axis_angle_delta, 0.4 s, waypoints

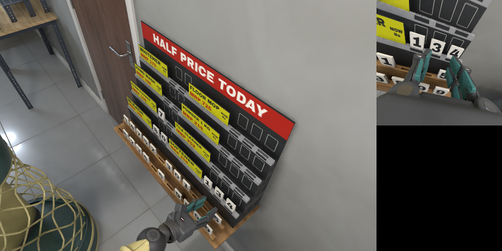R 930 22 137, 61 71 -35, 76 -65 0, 44. Base. Camera 939 -359 989, -11 66 -74, 99 17 -1

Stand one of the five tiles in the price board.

position: 2.2 -2.4 -3.1; rotation: -0.03 0.06 -1.00 0.3
